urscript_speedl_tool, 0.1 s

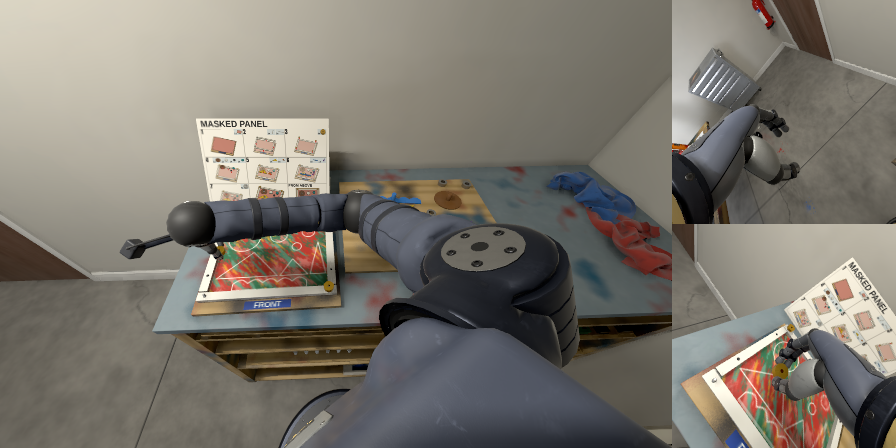R -288 489 342, 0 100 0, -46 0 89, 19, tips 15 29 125, 24 63 125, 6 64 125, -10 43 56, -22 42 51. L -633 315 -26, 7 100 -3, 97 -7 -21, 52, tips 15 -13 124, 24 -80 125, 6 -80 125, -10 -40 66, -21 -40 59. Base. Head -46 49. Camera 1498, 0 75 66, 100 0 0

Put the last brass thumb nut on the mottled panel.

speedl(in_tool([0.202, -0.083, 0.129, -0.03, 0.01, -0.25]), a=5) # right
rq_move(243) # right
set_thumb([0.000, 0.000, 0.000]) # right
set_index([0.000, 0.000, 0.000]) # right
set_middle([0.000, 0.000, 0.000]) # right
set_ring([0.000, 0.000, 0.000]) # right
set_little([0.000, 0.000, 0.000]) # right
speedl(in_tool([0.000, 0.000, 0.000, 0.00, 0.00, 0.00]), a=5) # left
rq_move(118) # left
set_thumb([0.000, 0.000, 0.000]) # left
set_index([0.000, 0.000, 0.000]) # left
set_middle([0.000, 0.000, 0.000]) # left
set_ring([0.000, 0.000, 0.000]) # left
set_little([0.000, 0.000, 0.000]) # left
set_base([0.000, 0.000, 0.00])
set_head([0.00, 0.00])
